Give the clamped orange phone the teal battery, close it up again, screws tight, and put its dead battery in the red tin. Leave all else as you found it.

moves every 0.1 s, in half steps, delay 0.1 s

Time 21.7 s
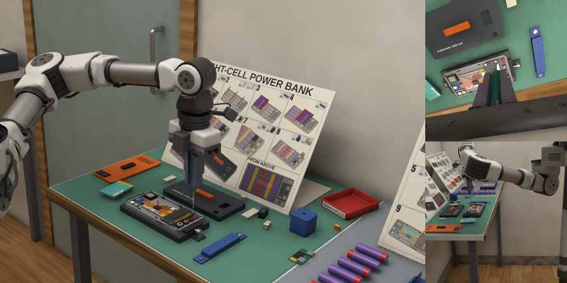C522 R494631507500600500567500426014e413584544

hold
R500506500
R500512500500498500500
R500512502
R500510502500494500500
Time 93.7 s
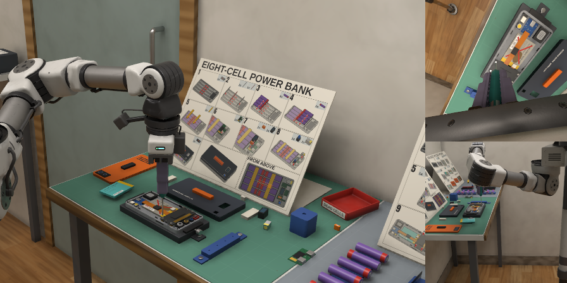C522 R479631500500600499510501599014e403589546

R500498500500624500500e498496500
R500500500500624500500e500500500
R500500500500624500500e500496498
R500500498500626500500e500500500
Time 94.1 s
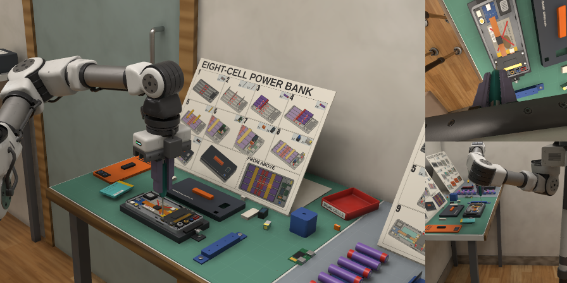C522 R479631500500600499583501556014e402588546

R500498500500626500500e502502500
R500498500500626500500e500496498
R500500500500624500500e502502500
R500500500500624500500e502496498
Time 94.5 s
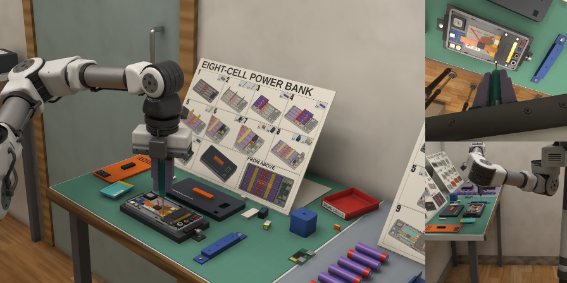C522 R479631500500600499596500472014e402588546

R500500500500624500500e502506502
R500498500502616500500e506514504
R500500500500576500500
R500500500500532500500
